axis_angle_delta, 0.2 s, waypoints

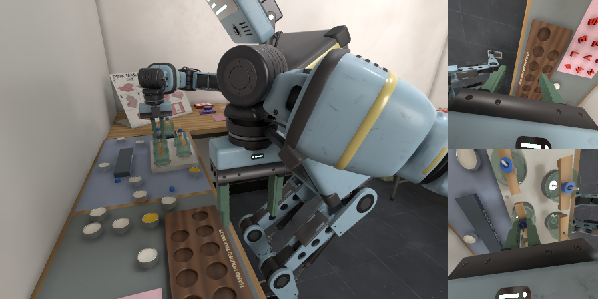R 463 -239 90, 0 0 -100, -100 1 0, 15. L 344 390 163, 0 0 -100, 100 -1 0, 70. Base. Camera 467 688 408, -25 -88 -40, -96 28 -2

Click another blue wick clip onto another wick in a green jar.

right position: 0.0 0.0 0.0; rotation: 0.15 0.49 -0.86 0.3; gripper: 2.0
left position: 0.0 0.0 0.0; rotation: -0.99 -0.10 0.10 0.4
base: 0.0 0.0 0.0
